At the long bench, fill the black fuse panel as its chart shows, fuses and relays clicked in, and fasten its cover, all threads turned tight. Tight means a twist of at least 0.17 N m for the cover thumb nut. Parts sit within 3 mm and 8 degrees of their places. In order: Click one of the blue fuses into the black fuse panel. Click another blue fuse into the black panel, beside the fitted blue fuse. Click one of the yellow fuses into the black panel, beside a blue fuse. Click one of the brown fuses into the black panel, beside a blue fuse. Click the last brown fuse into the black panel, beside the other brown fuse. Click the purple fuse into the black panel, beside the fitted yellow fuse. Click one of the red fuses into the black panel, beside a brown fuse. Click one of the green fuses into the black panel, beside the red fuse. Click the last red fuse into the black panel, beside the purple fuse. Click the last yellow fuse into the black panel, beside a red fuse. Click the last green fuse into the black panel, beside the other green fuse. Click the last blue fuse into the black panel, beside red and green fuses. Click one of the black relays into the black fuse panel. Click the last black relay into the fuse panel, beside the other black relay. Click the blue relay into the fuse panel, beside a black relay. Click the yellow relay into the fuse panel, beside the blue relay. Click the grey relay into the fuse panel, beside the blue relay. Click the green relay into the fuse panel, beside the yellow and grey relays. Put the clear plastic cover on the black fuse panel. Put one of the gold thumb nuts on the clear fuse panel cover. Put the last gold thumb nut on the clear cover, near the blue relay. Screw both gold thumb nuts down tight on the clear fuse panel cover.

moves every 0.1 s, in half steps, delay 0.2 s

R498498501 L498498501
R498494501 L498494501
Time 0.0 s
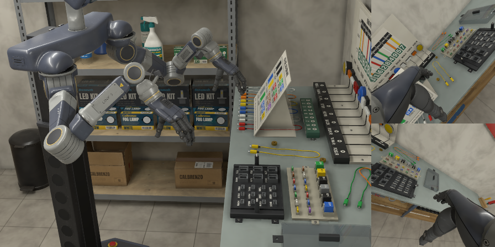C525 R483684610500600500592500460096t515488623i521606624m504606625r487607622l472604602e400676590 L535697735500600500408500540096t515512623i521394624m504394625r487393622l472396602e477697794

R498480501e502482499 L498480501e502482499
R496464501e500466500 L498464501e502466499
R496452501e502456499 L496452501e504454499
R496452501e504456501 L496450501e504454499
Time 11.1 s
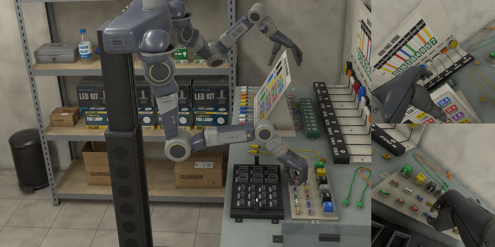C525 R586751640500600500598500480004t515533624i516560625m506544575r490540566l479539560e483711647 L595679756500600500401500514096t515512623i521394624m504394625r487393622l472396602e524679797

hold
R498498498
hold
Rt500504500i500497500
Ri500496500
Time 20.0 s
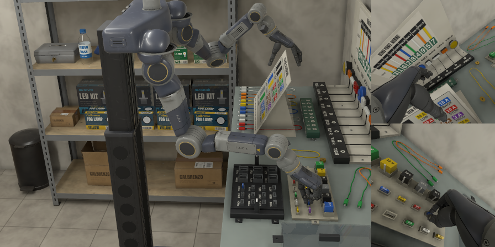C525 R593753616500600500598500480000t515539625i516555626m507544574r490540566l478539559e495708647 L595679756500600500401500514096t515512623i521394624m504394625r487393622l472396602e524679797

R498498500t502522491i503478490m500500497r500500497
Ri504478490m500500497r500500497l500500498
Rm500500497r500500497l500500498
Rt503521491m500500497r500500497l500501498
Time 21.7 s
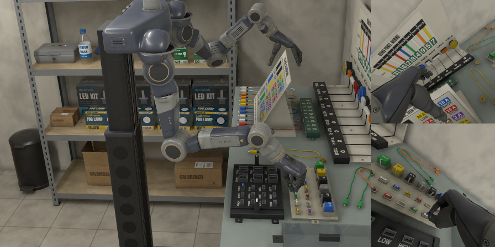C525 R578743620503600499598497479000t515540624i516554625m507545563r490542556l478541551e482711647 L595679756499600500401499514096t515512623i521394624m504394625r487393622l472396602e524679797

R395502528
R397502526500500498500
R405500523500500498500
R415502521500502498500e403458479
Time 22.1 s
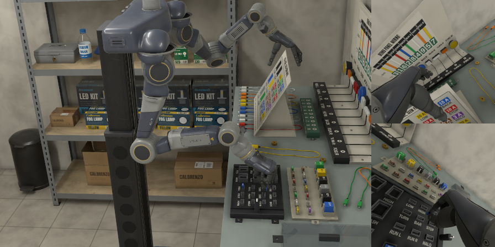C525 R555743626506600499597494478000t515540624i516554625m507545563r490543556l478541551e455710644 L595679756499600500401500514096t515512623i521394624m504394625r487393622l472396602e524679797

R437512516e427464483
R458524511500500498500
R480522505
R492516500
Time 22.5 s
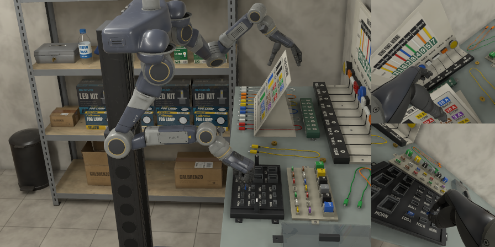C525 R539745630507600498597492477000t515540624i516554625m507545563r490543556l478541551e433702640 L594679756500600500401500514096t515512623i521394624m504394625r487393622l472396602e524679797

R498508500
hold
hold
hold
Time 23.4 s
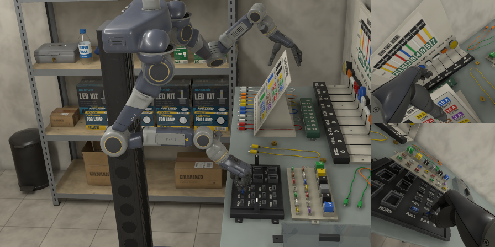C525 R538748631508600498596492475000t515540624i516554625m507545563r490543556l478541551e430700640 L595679756500600500401500514096t515512623i521394624m504394625r487393622l472396602e524679797

R496514498
R494516498
R494518498
R494518498
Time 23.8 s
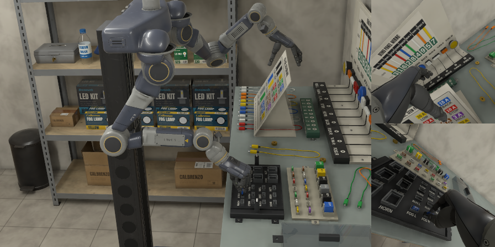C525 R538749631508600498596492474000t515541624i516554625m507545563r490543556l478541551e430700640 L595679756500600500401500514096t515512623i521394624m504394625r487393622l472396602e524679797

hold
hold
hold
R496506498t503516494i503483493
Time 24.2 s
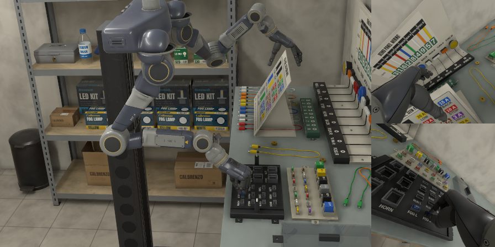C525 R538751631508600498596491474000t514541624i516554625m507545563r490543556l478541551e430700640 L595679756499600500401500514096t515512623i521394624m504394625r487393622l472396602e524679797

R496502498500500500500t501505498i501494498
R498498498t500499500i500501500
R498490498t500498500i500502500
R500480498t500497500i500503500
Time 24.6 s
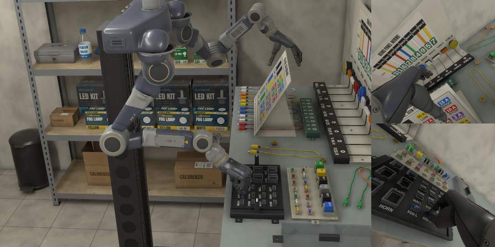C525 R538751631509600498596491475000t515540624i516555626m507545563r490543556l478541551e430700640 L595679756499600500401500514096t515512623i521394624m504394625r487393622l472396602e524679797

R506472496t500496500i499504500
R523476485502498502500t500495500i499505500m500499505r500500503l500499502
R545484472502498504500m500499504r500499504l500498505
R569492462500498504500t501497500m500499508r500498507l500499504
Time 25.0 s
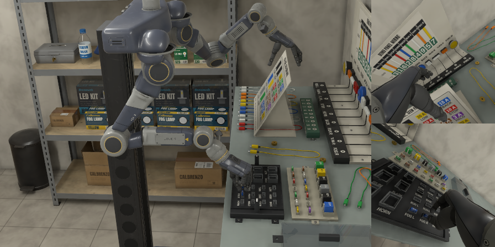C525 R539746630508600498596491475001t514536624i516559626m507545563r490543556l478541551e430700640 L595679756500600500401500514096t515512623i521394624m504394625r487393622l472396602e524679797

R582496453500496504500m499500505r500499504
R588498449r500500504l501499503
R588498449500498502500m500500502r500500502
R588498449500498504500m500500502r500500502l501499503
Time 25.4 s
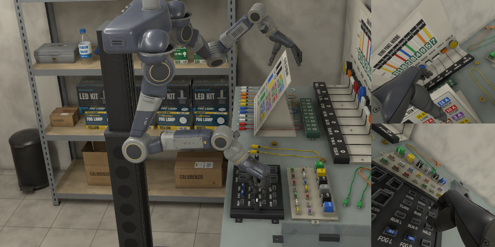C525 R555745621505600499597495477005t515533624i515562626m506544570r490541562l478540556e448709643 L595679756500600500401500514096t515512623i521394624m504394625r487393622l472396602e524679797

R588500449500498504500m500500502r500500502
R578506453500498502500m500500502r500500502
R563516462500498502500m500500502r500499501l500500501
R537528477500498502500
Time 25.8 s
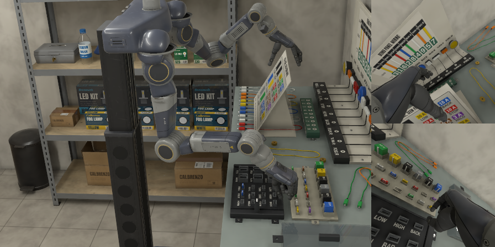C525 R572745612502600500598498478005t515533624i515562626m506544572r490541565l479539559e477712647 L595679756500600500401500514096t515512623i521394624m504394625r487393622l472396602e524679797

R514536490498498502500
R500530496
R496516500
R496506500
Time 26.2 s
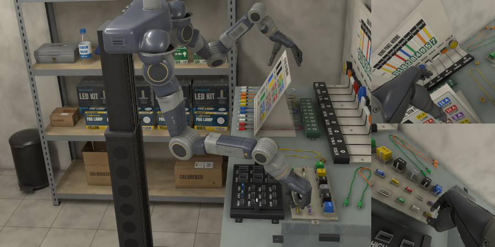C525 R582752606499600500598501480005t515533624i515562626m506544574r490540566l479539560e489710647 L595679756500600500401500514096t515512623i521394624m504394625r487393622l472396602e524679797

R498502500
hold
hold
R500498500t500503500i501495500
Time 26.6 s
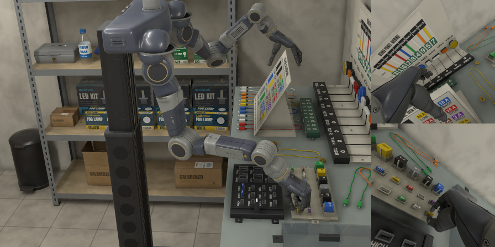C525 R581753606500600500598500480005t515533624i515562626m506544574r490540566l479539560e489710647 L595679756500600500401500514096t515512623i521394624m504394625r487393622l472396602e524679797

Rt500504500i501494500
Ri501494500
Rt500503501i501494500
Rt500503501i501494500
Rt500504500
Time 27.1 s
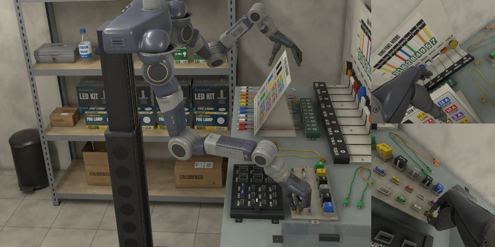C525 R582753606500600500598500480000t515536624i516557626m506544574r490540566l479539560e489710647 L595679756500600500401500514096t515512623i521394624m504394625r487393622l472396602e524679797

R498500500t500504498i500494498
R498500500t501513495i502487495m500500498r500501498l500501498
R498492500t502521491i503480491m500500497r500500497l501500497
R496482500t503525490i504479490m500500497l501501497
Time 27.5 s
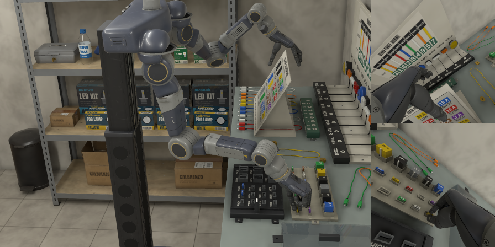C525 R582753606500600500598500480000t515537625i517553626m506544574r490540566l479539560e489710647 L595679756500600500401500514096t515512623i521394624m504394625r487393622l472396602e524679797

R494466500500500498500m500500497r500500497l501501497
R488454502500502496500m500500497r500500497
R462458509500502496500i504478489m500500497l500500498
R431472518t504522491m500500497r500500497l500500498
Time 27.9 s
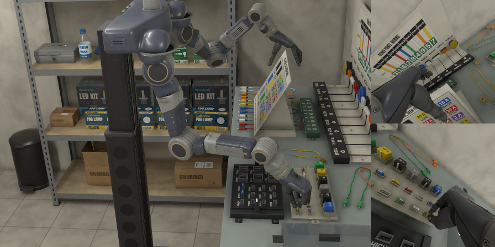C525 R582750606500600500598499480000t514538624i517552626m506544571r490540563l479540556e489710647 L595679756499600500401500514096t515512623i521394624m504394625r487393622l472396602e524679797

R407486525500502498500
R395496528500502496500t505522491m500500497r500501497l500501498
R391500530500502496500
R393500530m500500497l500501498
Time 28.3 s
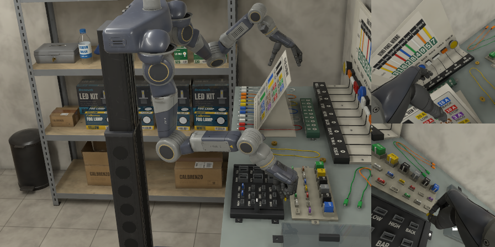C525 R569743610503600499598497479000t514539624i516552626m506544567r490540559l479540554e474712647 L595679756499600500401499514096t515512623i521394624m504394625r487393622l472396602e524679797

R403502527502500498500r500501498
R415504523502502496500
R435512516m500501499r499501499e414460489
R456522512500502498500e444470492
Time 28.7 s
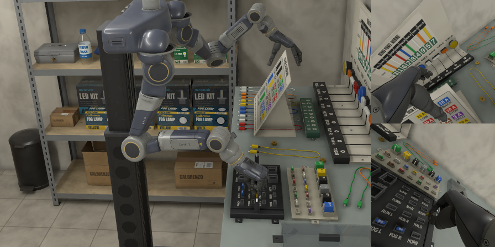C525 R549743616505600498597494478000t514539624i516552626m506544565r490541557l478541552e445707644 L594679756500600500401500514096t515512623i521394624m504394625r487393622l472396602e524679797

R478522507
R492518500
hold
hold
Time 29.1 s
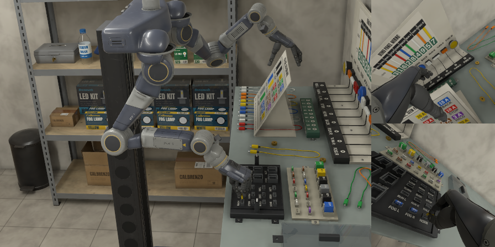C525 R537746619508600498597492476000t514539624i516552626m506545563r490542556l478541551e431701643 L595679756500600500401500514096t515512623i521394624m504394625r487393622l472396602e524679797

hold
hold
R498500500
R500504500
R500506500
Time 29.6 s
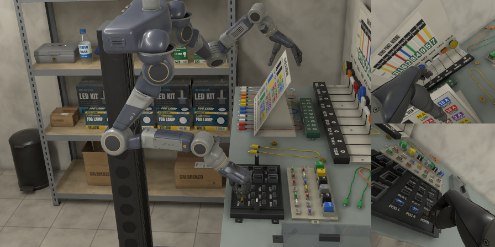C525 R537748619507600499597492476000t514539624i516552626m506545563r490542556l478541551e431701643 L595679756500600500401500514096t515512623i521394624m504394625r487393622l472396602e524679797

R500508500
R496510500
R494514498
R494518498
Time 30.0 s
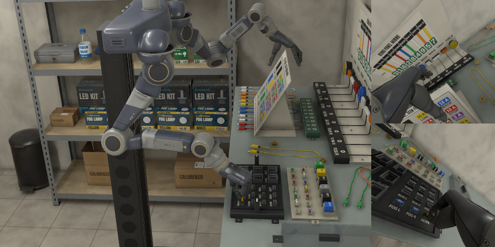C525 R537749619508600498597492476000t514539624i517552625m506545563r490542556l478541551e432701643 L595679756500600500401500514096t515512623i521394624m504394625r487393622l472396602e524679797

R494520498
R494518498t506522491i504479490r500501499
hold
hold
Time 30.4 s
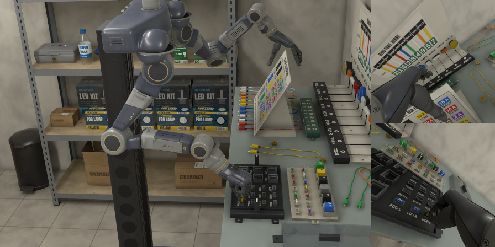C525 R537750619509600498597491476000t514539624i516552625m506545563r490542556l478541551e431701643 L595679757500600500401500514096t515512623i521394624m504394625r487393622l472396602e524679797

R496508498
R498496498
R498490498
R498484500
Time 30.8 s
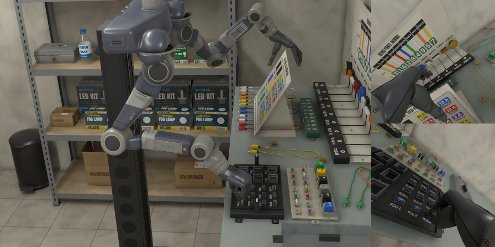C525 R537751619508600498597492476000t515539624i517553626m506545563r490543556l478541551e431701643 L595679756499600500401499514096t515512623i521394624m504394625r487393622l472396602e524679797

R500480500
R498482500
hold
R498500500
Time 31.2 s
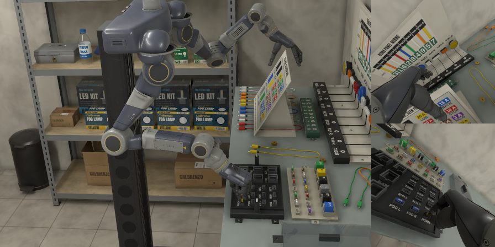C525 R537749619507600499597492476000t515539624i517553626m506545563r490543556l478541551e432701643 L595679756499600500401500514096t515512623i521394624m504394625r487393622l472396602e524679797

hold
hold
hold
hold
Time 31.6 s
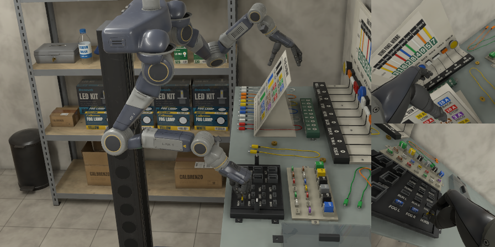C525 R537748619507600498597492476000t515539624i517553626m506545563r490543556l478541551e432701643 L595679756500600500401500514096t515512623i521394624m504394625r487393622l472396602e524679797

R496500498500506500500
R496504496500508500500
R496506498500506500500
R498508500
